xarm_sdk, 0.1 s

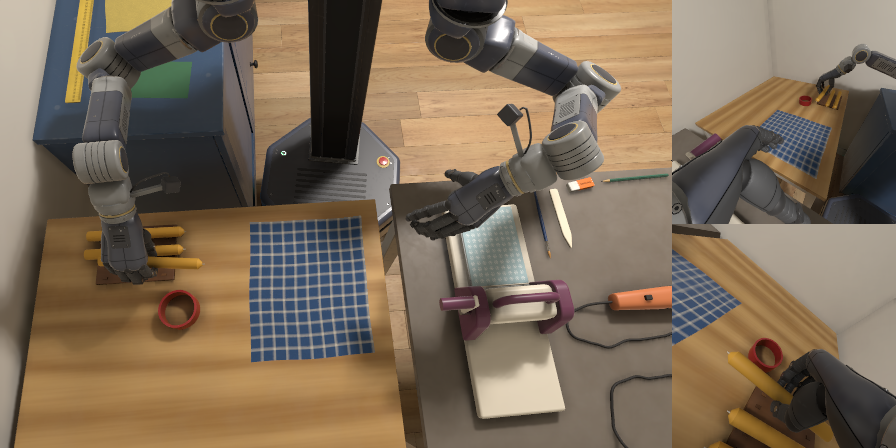R 506 -338 73, 0 0 -100, 99 15 0, 16, tips 17 31 124, 21 62 125, 4 61 125, -12 61 121, -28 59 109. L 373 190 207, -33 -46 -82, -82 57 1, 96, tips 15 12 123, 21 -106 124, 4 -106 125, -13 -107 122, -28 -104 102. Base. Camera 714 11 939, -35 1 -94, -8 100 4
right.set_servo_cartesian([506.4, -337.9, 72.6, -180.0, 0.0, 98.6])
right.set_gripper_position(143)
right.move_thumb(16.7, 30.8, 124.1)
right.move_index(20.7, 62.4, 125.1)
right.move_middle(4.3, 61.5, 125.0)
right.move_ring(-12.3, 60.6, 121.3)
right.move_little(-27.6, 59.2, 109.2)
left.set_servo_cartesian([373.5, 189.8, 206.9, 179.4, -34.6, -124.2])
left.set_gripper_position(850)
left.move_thumb(15.1, 12.0, 123.1)
left.move_index(21.1, -105.7, 124.2)
left.move_middle(4.0, -106.2, 125.3)
left.move_ring(-12.5, -106.9, 121.6)
left.move_little(-28.1, -104.4, 102.2)
base.move(0.0, 0.0, 0.0)

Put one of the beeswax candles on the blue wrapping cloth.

right.set_servo_cartesian([497.3, -281.2, 74.1, -180.0, 0.0, 99.1])
right.set_gripper_position(14)
right.move_thumb(15.7, 53.9, 115.1)
right.move_index(20.0, 49.5, 120.8)
right.move_middle(4.6, 54.1, 122.1)
right.move_ring(-12.2, 57.7, 120.5)
right.move_little(-27.5, 59.9, 109.3)
left.set_servo_cartesian([373.7, 189.8, 207.2, 179.5, -34.6, -124.2])
